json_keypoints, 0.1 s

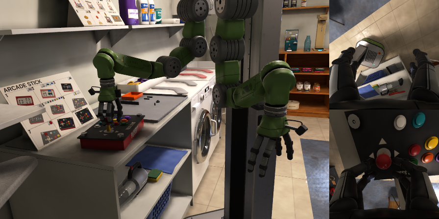R 512 -45 106, 0 0 -100, -53 -85 0, 38, tips 18 -27 147, 18 27 146, -18 27 146, -18 -27 146. L 86 439 75, 0 0 -100, 92 39 0, 126, tips 18 74 147, 18 -74 147, -18 -74 147, -18 74 147. Base. Camera 568 1068 477, -24 -93 -29, -96 27 -5
{"right": {"points": [511.4, -45.7, 225.9, 527.0, -21.0, 106.0, 496.5, -69.8, 105.8], "thumb": [18.0, -27.1, 147.0], "index": [18.4, 26.5, 146.3], "middle": [-18.4, 26.6, 146.4], "ring": [-18.4, -26.6, 146.4]}, "left": {"points": [85.8, 439.6, 194.9, 153.1, 467.7, 74.8, 18.3, 411.3, 75.0], "thumb": [18.4, 74.0, 146.6], "index": [18.4, -74.0, 146.6], "middle": [-18.4, -74.0, 146.5], "ring": [-18.4, 74.1, 146.5]}, "base": [0.0, 0.0, 0.000]}

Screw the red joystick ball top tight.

{"right": {"points": [508.8, -52.2, 226.3, 514.0, -23.6, 106.4, 504.0, -80.2, 106.2], "thumb": [18.0, -26.9, 147.0], "index": [18.4, 26.6, 146.2], "middle": [-18.4, 26.7, 146.3], "ring": [-18.4, -26.7, 146.4]}, "left": {"points": [85.7, 439.6, 195.0, 153.1, 467.6, 75.0, 18.3, 411.3, 75.0]}}
